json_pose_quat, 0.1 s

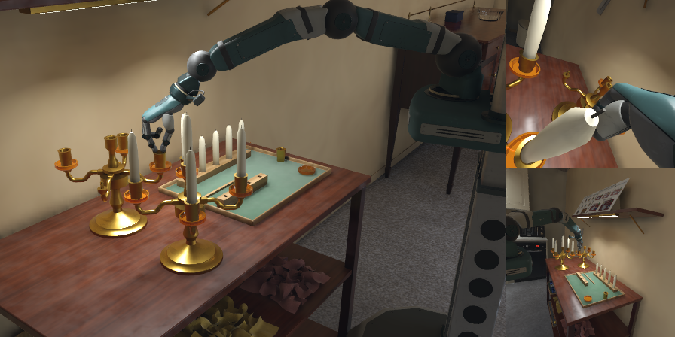R 738 388 990, 0 3 -100, 89 45 1, 0, tips 15 37 124, 16 56 125, 6 44 75. Base. Camera 36 1520 1503, 33 -86 -40, -93 -37 2
{"arm": {"position": [0.738, 0.388, 0.990], "rotation": [0.006, -0.524, -0.852, -0.012], "gripper": 0.000, "thumb": [0.015, 0.037, 0.124], "index": [0.016, 0.056, 0.125], "middle": [0.006, 0.044, 0.075]}, "base": [0.000, 0.000, 0.000]}

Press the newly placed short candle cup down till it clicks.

{"arm": {"position": [0.737, 0.387, 0.989], "rotation": [0.009, -0.523, -0.852, -0.004], "gripper": 0.001, "index": [0.015, 0.063, 0.127]}}
